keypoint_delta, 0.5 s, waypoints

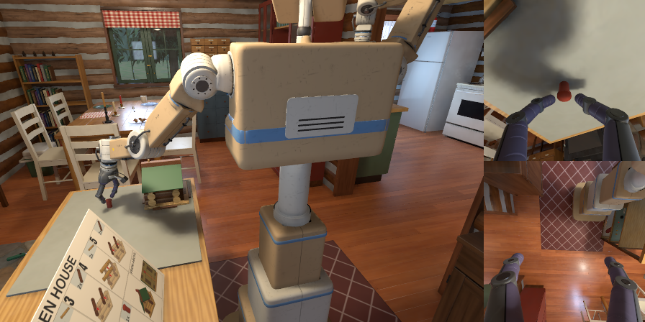R 466 134 1130, 0 100 0, -97 0 -24, 126, tips 0 -74 146, 0 74 147. L -565 581 959, -25 97 7, -27 0 -96, 30, tips 0 25 145, 0 -22 145. Base. Camera 635, 0 40 92, 100 1 0

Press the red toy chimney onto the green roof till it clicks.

R500500500i500500500 L501521500498501496501501504t500500501i500497501
